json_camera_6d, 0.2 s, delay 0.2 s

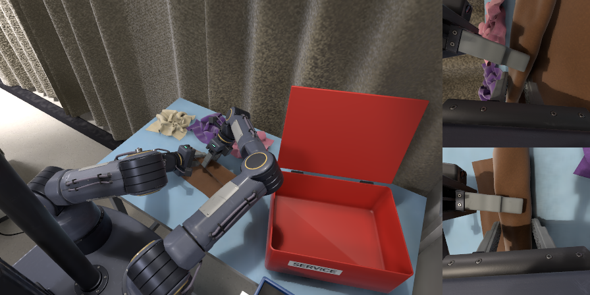R -45 56 1105, -47 71 53, 56 -22 80, 52. L -76 44 1122, 67 -5 74, -32 88 35, 25. Base. Camera 868, 0 -70 -72
{"right": {"position": [-0.045, 0.056, 1.105], "rotation": [-0.682, -0.669, 0.295, 0.563, -0.223, 0.796], "gripper": 0.052}, "left": {"position": [-0.076, 0.044, 1.122], "rotation": [0.671, 0.471, -0.573, -0.321, 0.881, 0.348], "gripper": 0.025}, "base": [0.000, 0.000, 0.000]}

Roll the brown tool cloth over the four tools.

{"right": {"position": [-0.045, 0.056, 1.106], "rotation": [-0.682, -0.669, 0.296, 0.562, -0.220, 0.797], "gripper": 0.046}, "left": {"position": [-0.076, 0.044, 1.122], "rotation": [0.671, 0.470, -0.574, -0.320, 0.881, 0.348], "gripper": 0.023}, "base": [0.000, 0.000, 0.000]}
